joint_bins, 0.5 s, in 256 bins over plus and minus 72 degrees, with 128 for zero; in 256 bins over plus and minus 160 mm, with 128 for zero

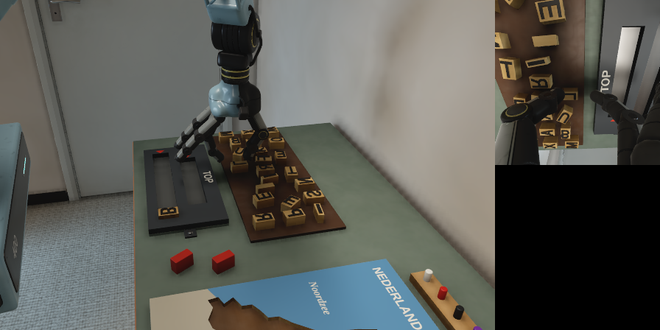R joints -12 40 23 112 -24 34 -117, 581 314 65, -2 2 -100, -98 21 2, 43, tips 0 -34 176, 30 125 157, 0 32 178, -30 125 157. Torso joints 494. Camera 285 -516 536, 32 81 -50, 93 -37 1

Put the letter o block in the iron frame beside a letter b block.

124 144 129 93 130 149 125 72 128 128 128 128 128 128 128 128 128 128 128 128 128
